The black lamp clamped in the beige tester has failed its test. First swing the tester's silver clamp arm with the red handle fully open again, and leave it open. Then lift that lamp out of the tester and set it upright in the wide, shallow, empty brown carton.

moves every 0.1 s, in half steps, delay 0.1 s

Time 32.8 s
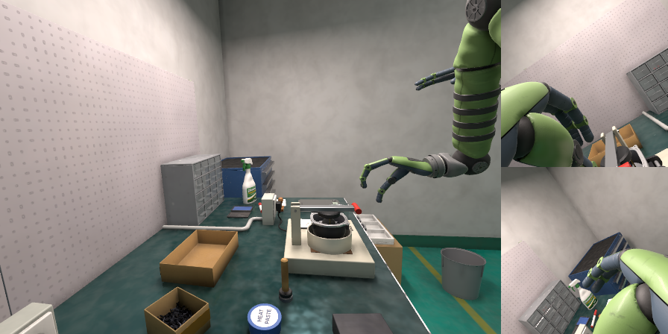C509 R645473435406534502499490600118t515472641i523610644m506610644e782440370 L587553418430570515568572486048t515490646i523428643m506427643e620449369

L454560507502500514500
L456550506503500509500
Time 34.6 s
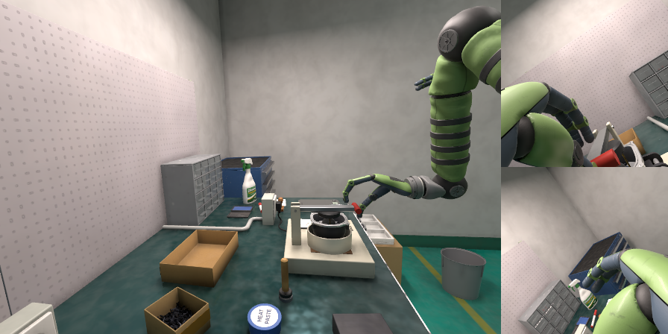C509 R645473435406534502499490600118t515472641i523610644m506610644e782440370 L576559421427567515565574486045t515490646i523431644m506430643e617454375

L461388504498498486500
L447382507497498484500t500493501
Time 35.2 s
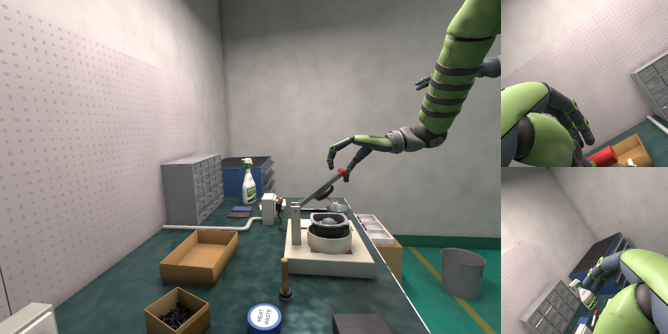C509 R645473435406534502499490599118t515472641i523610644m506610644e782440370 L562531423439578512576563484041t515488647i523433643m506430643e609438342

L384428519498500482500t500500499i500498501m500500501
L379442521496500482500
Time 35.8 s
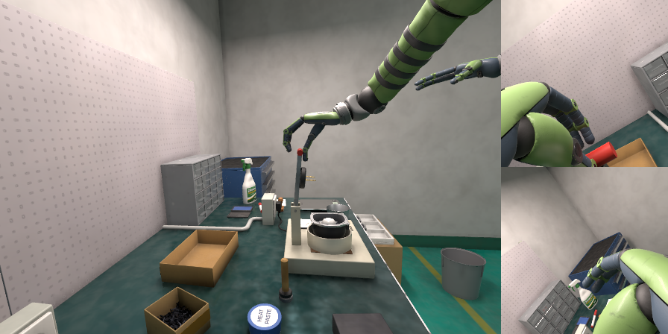C509 R645473435406534502499490600118t515472641i523610644m506610644e782440370 L530519429452587509586548483042t515487646i523430644m506430644e601439336

L434504511499502492500
L454506509500500494500t500501500
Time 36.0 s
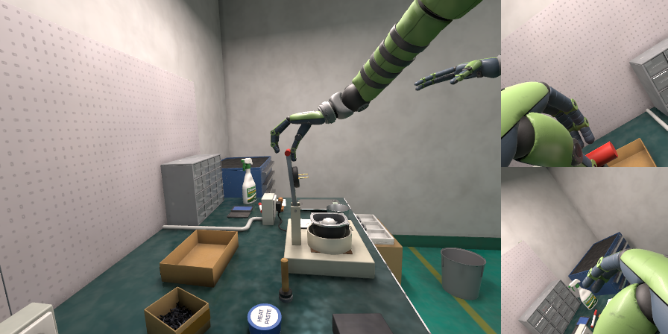C509 R644473435406534502499490600118t515472641i523610644m506610644e782440370 L524519431456589509587545482044t515489646i523430644m506430644e599441337

L476504504
hold
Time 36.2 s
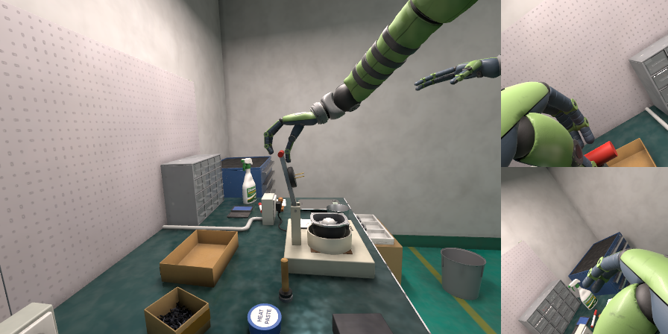C509 R644473435406534502499490600118t515472641i523610644m506610644e782440369 L521520432457590509588544482044t515489646i523430644m506430644e598442339

L499498498
L501496497500500500500
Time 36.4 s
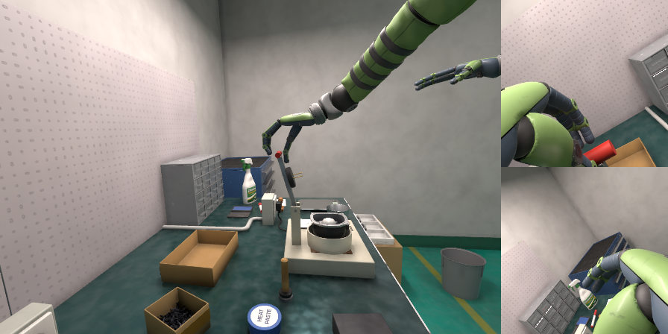C509 R645473435406534502499490600118t515472641i523610644m506610644e783440369 L521520432457590509588544482043t515489646i523430644m506430644e598442339

hold
hold
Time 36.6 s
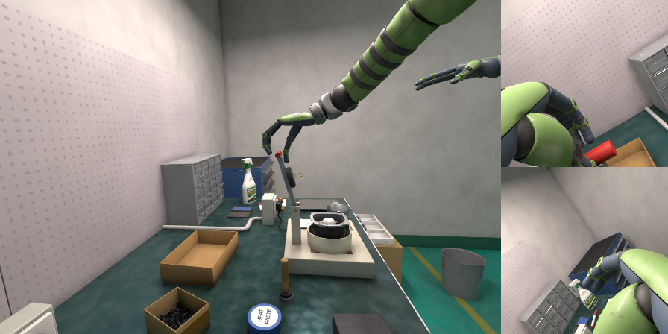C509 R645473435406534502499490600118t515472641i523610644m506610644e782440370 L521520432457590509588544482043t515489646i523430644m506430644e598442339

L511476496t500503500i500497500m500497500
L523454494t500508499i500491500m500491500
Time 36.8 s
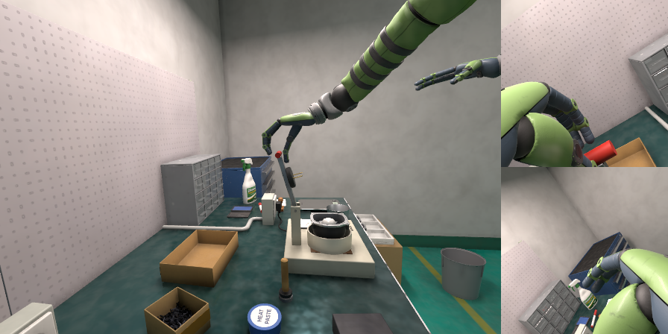C509 R644473435406534502499490600118t515472641i523610644m506610644e782440370 L521519431457590509588544482044t515489646i523430644m506430644e598441338

L541440489507492502500t500513498i500486500m500486500
L554446484513482502500t500516497i500483500m500483500
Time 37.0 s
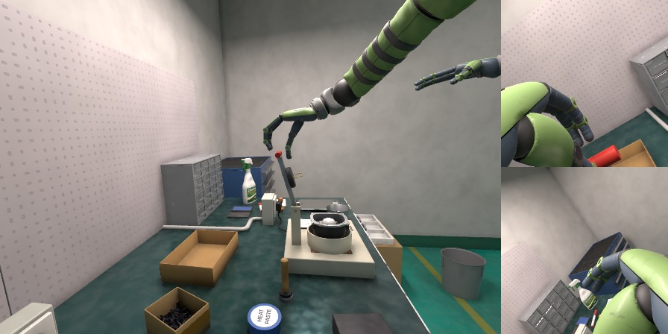C509 R645473435406534502499490600118t515472641i523610644m506610644e783440369 L524514431457590509588544483058t515496646i523422644m506422644e600440335

L558472483520472502500t500518498i500483500m500483500
L555500482521464501500t500517500i500483500m500483500
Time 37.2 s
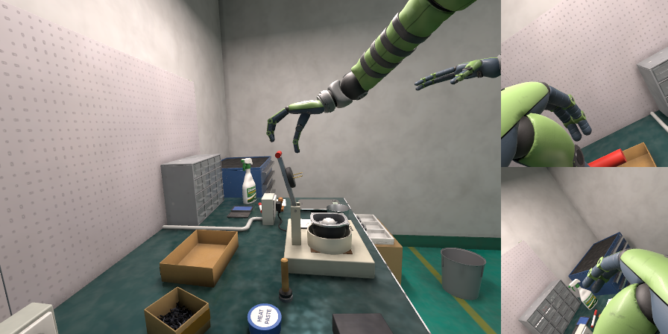C509 R645473435406534502499490600118t515472641i523610644m506610644e782440370 L529510429455589511589545493080t515506644i523411644m506411644e602439334

L551520483523462501500t501515500i500483500m500483500
L549528484524460503500t500518496i500484500m500484500
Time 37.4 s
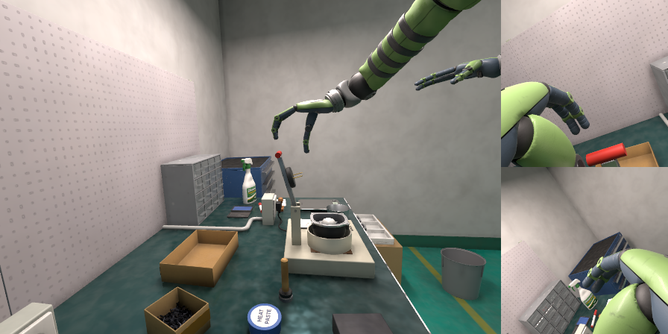C509 R645473435406534502499490600118t515472641i523610644m506610644e782440370 L533512428454588512589546507099t515515645i523400644m506400644e603438335

L549536484524460503500t500513495
L550540486523460501500t500508497
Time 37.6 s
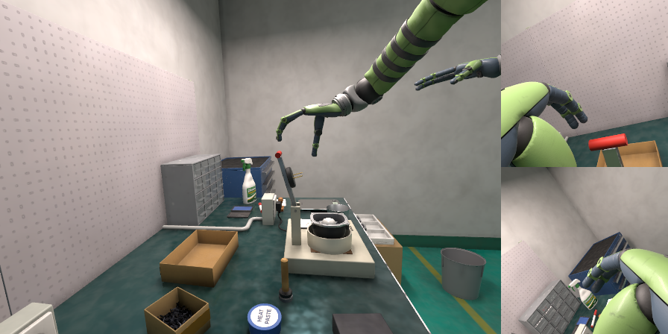C509 R645473435406534502499490600118t515472641i523610644m506610644e782440370 L538515427452586513587545521118t515526642i523391644m506391644e604439338

L551546488523462501500
L551550489525462500500
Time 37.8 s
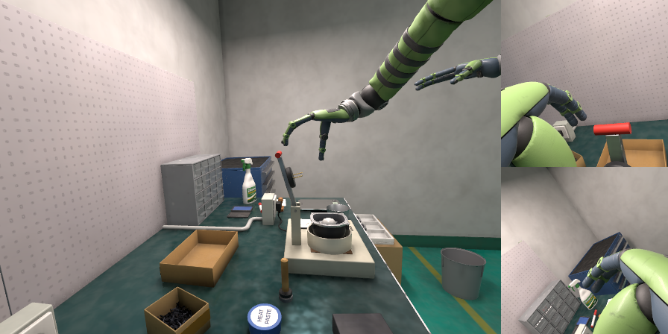C509 R645473435406534502499490600118t515472641i523610644m506610644e782440370 L542519426450585514583543535118t515527641i523390644m506390644e605440342

L551556488525462500500
L549562488525460500500
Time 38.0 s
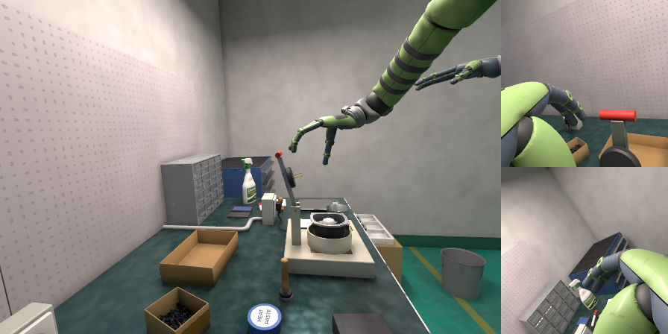C509 R645473435406534502499490600118t515472641i523610644m506610644e782440370 L546524425448584515578540548118t515528641i523390644m506390644e606441346

L549566490523460499500
L547570491523460499500
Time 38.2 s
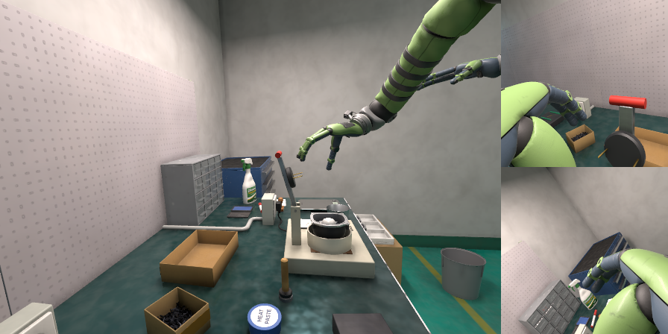C509 R645473435406534502499490600118t515472641i523610644m506610644e782440369 L551530424446583515571535560118t515528641i523390644m506390644e607442351

L547570491525462498500
L547570489525462500500
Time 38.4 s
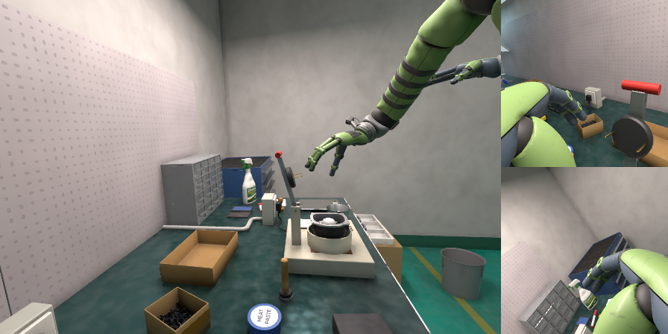C509 R645473435406534502499490600118t515472641i523610644m506610644e782440369 L555536424445582514564530571118t515528641i523390644m506390644e608445356

L545566489525462500500
L545562489525460500500
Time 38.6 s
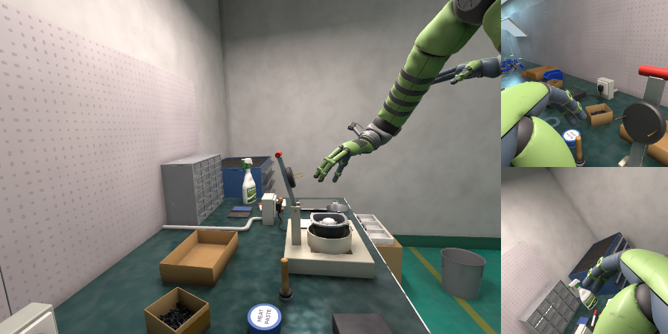C509 R645473435406534502499490600118t515472641i523610644m506610644e782440369 L559543423443581514555524580118t515528641i523390644m506390644e608447361

L544558492525462500500
L546556493525462500500
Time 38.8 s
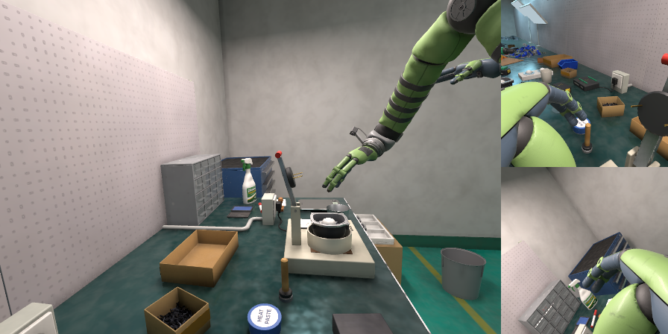C509 R645473435406534502499490600118t515472641i523610644m506610644e782440369 L562548422441580514544518588118t515528641i523390644m506390644e609449365

L544552494525464500500
L542548494525466500500
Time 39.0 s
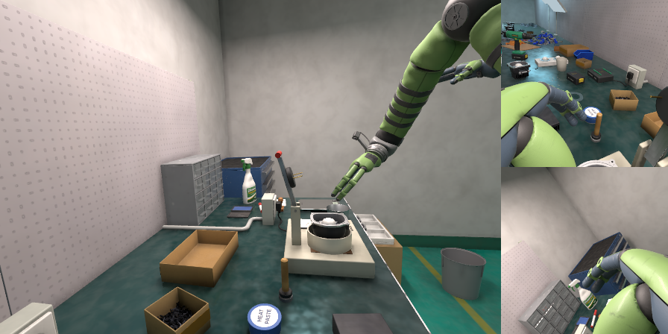C509 R645473435406534502499490600118t515472641i523610644m506610644e782440369 L566553422439578513534510594118t515528641i523390644m506390644e610451368

L532536496521472501500
L522524497515480501500
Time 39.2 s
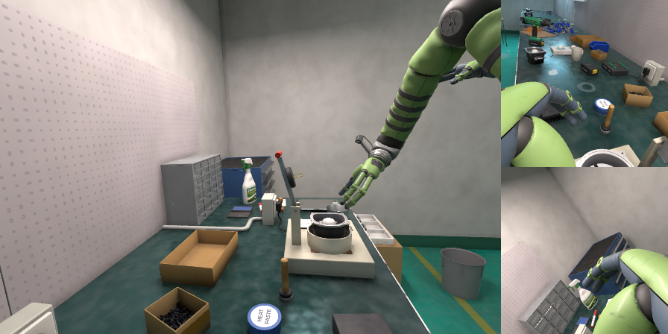C509 R645473435406534502499490600118t515472641i523610644m506610644e782440369 L570557421438577513524503597118t515528641i523390644m506390644e611453371

L512512498
hold
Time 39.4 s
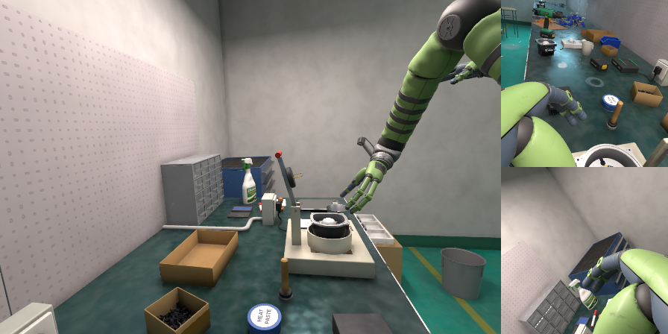C509 R645473435406534502499490600118t515472641i523610644m506610644e782440369 L571558421437576513520500598118t515528641i523390644m506390644e611454372

hold
hold
L489514499
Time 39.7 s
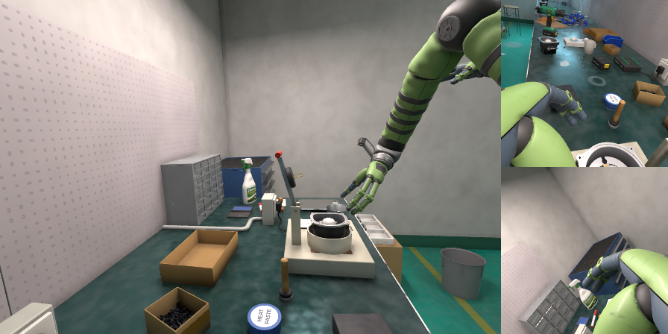C509 R645473435406534502499490600118t515472641i523610644m506610644e783440369 L571558421437576513520500598118t515528641i523390644m506390644e611454372

L475532502
L461552504
